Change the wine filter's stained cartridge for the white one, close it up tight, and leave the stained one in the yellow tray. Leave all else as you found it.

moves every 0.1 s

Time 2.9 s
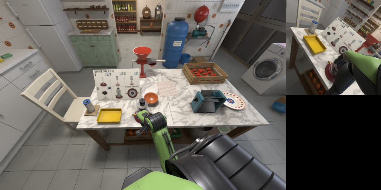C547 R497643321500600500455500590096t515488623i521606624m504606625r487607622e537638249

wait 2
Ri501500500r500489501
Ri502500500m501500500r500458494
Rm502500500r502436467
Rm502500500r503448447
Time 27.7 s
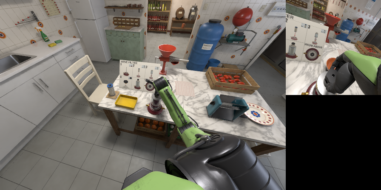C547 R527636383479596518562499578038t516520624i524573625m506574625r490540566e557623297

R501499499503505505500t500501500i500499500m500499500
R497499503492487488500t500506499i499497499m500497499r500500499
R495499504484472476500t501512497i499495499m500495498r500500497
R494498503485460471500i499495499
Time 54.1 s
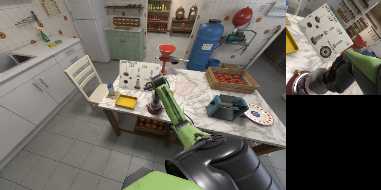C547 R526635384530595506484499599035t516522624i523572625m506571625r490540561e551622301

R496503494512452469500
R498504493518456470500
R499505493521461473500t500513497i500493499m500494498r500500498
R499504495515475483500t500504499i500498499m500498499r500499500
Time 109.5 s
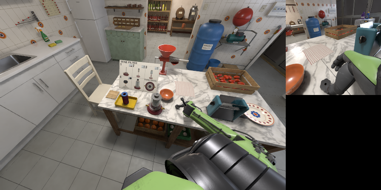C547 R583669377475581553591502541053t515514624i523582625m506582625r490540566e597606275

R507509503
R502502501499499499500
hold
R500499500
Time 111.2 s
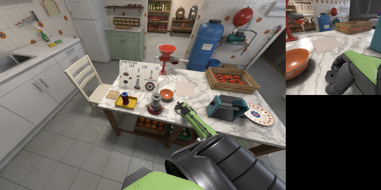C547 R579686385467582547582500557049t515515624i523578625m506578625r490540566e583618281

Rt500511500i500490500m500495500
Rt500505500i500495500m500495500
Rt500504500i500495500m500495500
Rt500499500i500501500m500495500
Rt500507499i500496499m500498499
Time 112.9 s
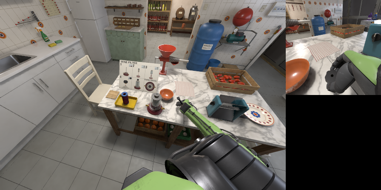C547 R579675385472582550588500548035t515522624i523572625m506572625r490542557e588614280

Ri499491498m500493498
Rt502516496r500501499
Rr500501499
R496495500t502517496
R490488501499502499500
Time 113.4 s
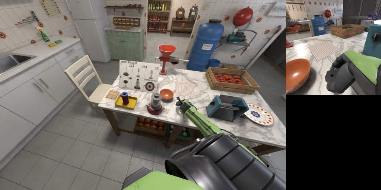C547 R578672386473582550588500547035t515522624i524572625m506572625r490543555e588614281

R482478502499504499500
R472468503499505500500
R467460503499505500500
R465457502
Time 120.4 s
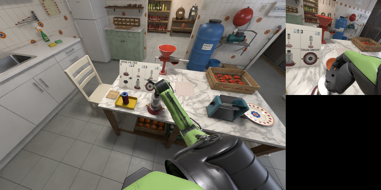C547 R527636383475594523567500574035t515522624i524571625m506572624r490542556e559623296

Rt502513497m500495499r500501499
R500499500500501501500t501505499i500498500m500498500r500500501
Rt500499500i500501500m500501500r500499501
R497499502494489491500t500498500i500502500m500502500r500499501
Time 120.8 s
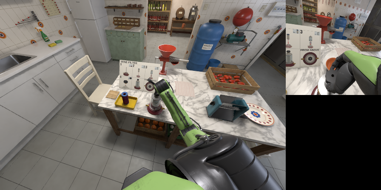C547 R527636383475594522566500575037t515520624i524572625m506573624r490542557e558623296

R495499503486473478500t500497500i500503500m500503500
R494499504484461471500i500503500m500503500
R494500503488455470500t500498500m500502500
R495500500494452470500t500498500i500502500r500500502
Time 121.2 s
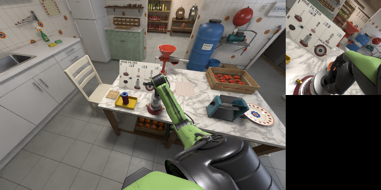C548 R526636383512599499514499599043t515518624i524575625m506576624r490541557e551621302

R495500497499451469500i500502500m500501501r500499505
R496502495505451469500r500499506
R496503494511452469500t500503500i500498500m500499501r500499507
R497504493518454470500t500505500i500495500m500496500
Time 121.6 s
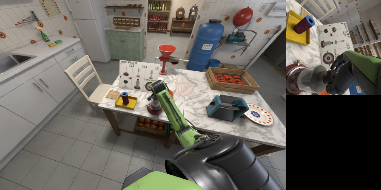C547 R525636383546583531445499584043t515518624i524575625m506576625r490540564e553625296

R499505493523458471500t500505500m500495500
R500504494517472481500t500499500i500495500m500495500
R499501498506491494500t500501500i499499500m501500500
R499499503492511508500t500507499i499496499m500497499r500500499
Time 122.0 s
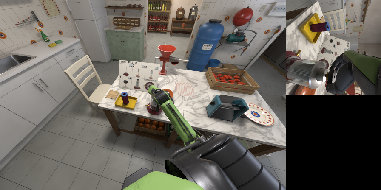C547 R525636383548565559423499563039t515519624i524573626m506573625r490540566e562628284

R499497505482527518500t501515498i499493499m500494498r500500497
R500496506480538526500t501517497i499491499m499492498
R502496506483544530500i499492498r500500497
R504496505488548531500t503518496i499491498m500492498r500500497
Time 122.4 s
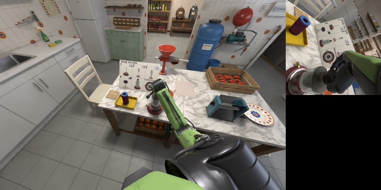C547 R525636383536592513469499595035t514521624i524571625m506572625r490540562e552624297

R505497504493550531500
R505498502500550531500r500500497
R505498500506550531500r500501497
R505499497512547531500
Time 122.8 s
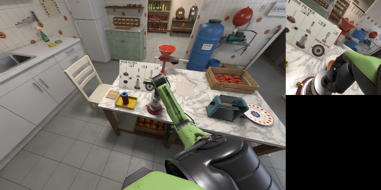C547 R526636383495600503541499591034t513522624i524570625m506571624r490541559e551621302

R505500496517541531500t504515497i499493499m500494499r500500498
R504500496515527522500t501506499i499497499m500497499r500499500
R501500498507511510500t500499500i500501500m500501500r500499501
R498500502495491493500t499498500i500501500m500502500r500500502
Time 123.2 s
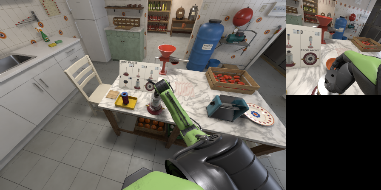C547 R526636383475594523566500575037t514520624i524572625m506572624r490540558e558623296

R495499504485474478500t499497500i500503500m500503500
R494499504484461471500t499496500i500504500m500504500
R494499502487454469500
R495500499494452469500t500498500i500503500
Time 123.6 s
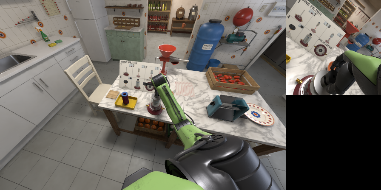C547 R526635383512599499514499599045t513516624i524576626m506576624r490540560e551621302

R495501497499451470500t501499500m500501501r500500503
R496502496505451470500r500500505
R496503495511452469500t502504500i499497500m500499501r500500506
R497504494518454470500t501506500i499494500m500495500
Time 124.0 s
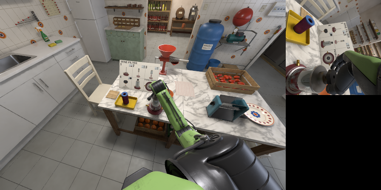C547 R526636383546583531446499584043t515517624i524575626m506576625r490540565e553625296

R499505492523457471500
R500503494517472481500t500499500i500495500m500495500
R499501498506491494500t500502500i500498500m500499500
R499499503492511508500t501508499i500494499m500496499r500500498
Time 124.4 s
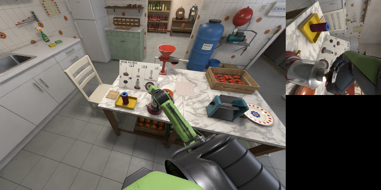C547 R525636383548565559423499563038t515519625i524573626m506573626r490540566e562628284

R499498505482527518500t501516497i499492498m500493497r500500497
R501496506480538526500t502517496i499491498m500492497
R502496506483544530500t502518496i499490498m500492498r500500497
R503496505488548531500t503518496r500500497
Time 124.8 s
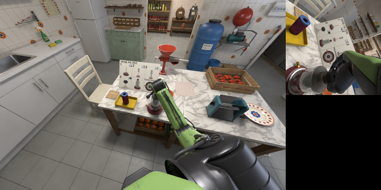C547 R526636383537592513469499595034t513521624i524571625m506571624r490541562e552624297

R504496504494550531500t504518496
R505497502500551531500r500500497
R505498499506550531500
R504499497512547531500
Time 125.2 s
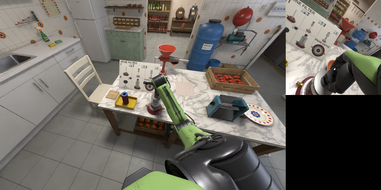C547 R526636383495600503540499592034t513522624i524571626m506570624r490541559e552621302

R504500496517541531500t506518496r500501497
R503500497514527522500
R501499499507512510500
Rt504517496i498490497m500494499r500501499
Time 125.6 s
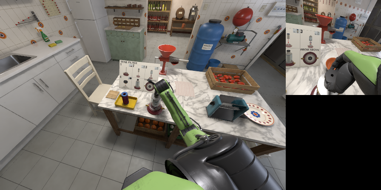C547 R527636383475594523567500574034t514521624i524571626m506570624r490542556e558623297

hold
Rt504515497i499492498m500495499
R498499500501500501500t502506499i500497500m500498500
Rt500499500i500501500m500501500r500499500
R496499502494489491500t500498500i500502500m500502500
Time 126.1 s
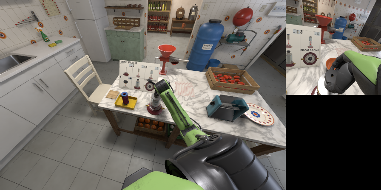C547 R526636383475594523566500575037t514520624i524572626m506571625r490542556e558623296

R494499504485473478500t500497500i500503500m500503500
R493499504484461470500t500496500i500504500m500504500
R494500503488455469500i500505500m500505500r500499505
R495500500494452470500t501498500i500503500r500499507
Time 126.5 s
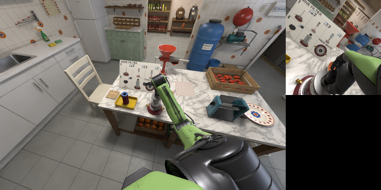C547 R526636383512599499514499599046t514516624i524577626m506576625r490541558e551621302

R495501497499451470500m500502501r500500507
R496502495505451469500r500500505
R496503494511452469500t501503500i500497499m500498500r500500504
R498504494518454470500t500505500i500494500m500495500
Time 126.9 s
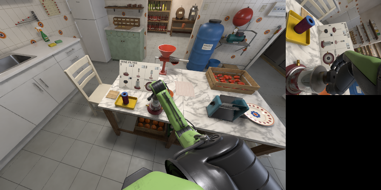C547 R525636383546583531445499584044t515517624i524576625m506577625r490540565e553625296

R499505493523458472500t500505500m500495500
R500503494517472481500t500499500i500495500m500495500
R499501498506490493500t500501500i500499500m500499500
R498499503492511507500t500507499i499495499m500496499r500500499
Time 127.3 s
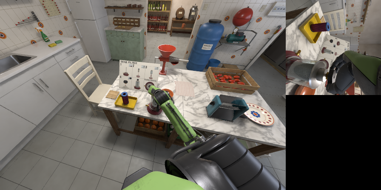C547 R525636383548565559422500563039t515519624i524573626m506573626r490540566e562628284

R499497505482528519500t501514497i499492498m500494497r500500497
R500496506480538526500t501517496i499491498m500493497
R502496506483544530500m500494498r500500497
R503496505488548532500t503518496i499491498m500494499r500500497
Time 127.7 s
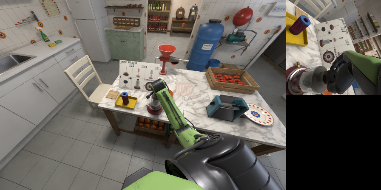C547 R525636383537592513469499595035t513521624i524571625m506571624r490540563e552624297

R504496503494550531500
R505497502500550531500t505517496r500500497
R505498500505550531500t505517497m500493499r500500497
R505498498512547532500
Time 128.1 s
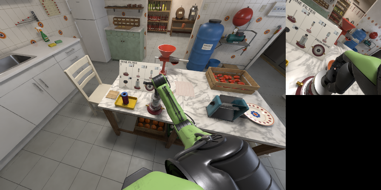C547 R526636383495600503540499592034t513522624i524571625m506571624r490541559e552621302

R505500496517542531500t505514497i499492498m500494499r500500498
R503500496514527522500t502506499i499497499m500498499r500501500
R501499498507511510500t499500500i500499500m500500499r500500501
R497499502496492493500t499499500i500501500m500501500r500500502
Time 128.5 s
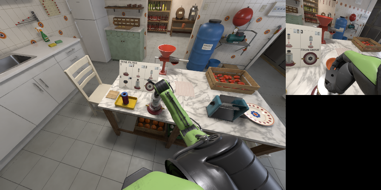C547 R526636383475594522566499575037t513520624i524572625m506572624r490541559e558623296

R495498504486474478500t499498500i500502500m500503500
R494499504484461471500t500497500i500504500m500504501
R494500502487455469500t500497500m500503500
R495500499493452469500i500503500
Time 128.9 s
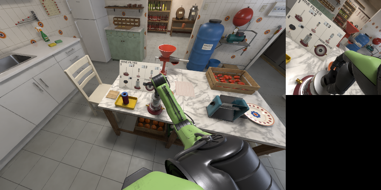C547 R526636383512599499514499599043t513517624i524576625m506575624r490541560e551621302

R495500497499451470500t501499500m500501500r500500503
R495502496506451470500m500501501r500499504
R496503495511452469500t502503500i499497500m500499501r500500506
R498504493518454469500t501505500i499495500m500496501r500500504
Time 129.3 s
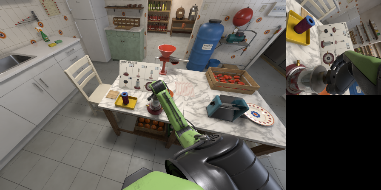C547 R525636383546583531445499584043t514518624i524575625m506576625r490540565e553625296

R499505493523458472500t501505500m500495500
R499504494517473482500t501500500i500495500m500495500
R500501498506491493500t500504499i500498499m500499499
R499499503493511507500t500510498i500494499m500495498r500500497
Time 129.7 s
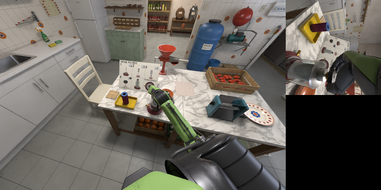C547 R525636383548565559423499563038t515520624i524573625m506573625r490540566e562628284

R499498505483527518500t501517497i499492498m500492497
R500496506480538526500t502517497r500500497
R502496506482545530500t503518496i499492498r500500497
R503497506488548532500r500500497
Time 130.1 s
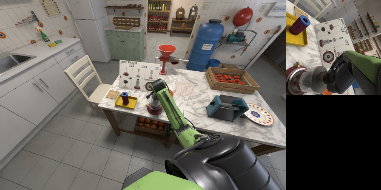C547 R526636383536592513469499595035t514521624i524571625m506571624r490540562e552624297

R504497504494550531500
R505498502500551531500r500500497
R505499500505550531500
R505500498512547531500
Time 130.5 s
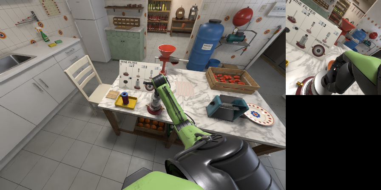C547 R526636383495600503540499592035t513521624i524571625m506571624r490540559e552621302

R505501496517542531500t505517497r500501498
R504500497513527522500
R502500499506511510500
Rt503517496r500501499
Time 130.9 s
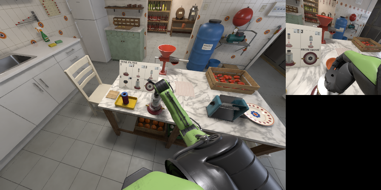C547 R526636383475594523567500574035t515521624i524571625m506571624r490541557e558623297

hold
Rt503515497i499493499m500495500
R499500500501501501500t501506499i500497500m500498500
Rt500499500i500501500m500501500r500499501
R497500502494489491500t500498500i500502500m500502500
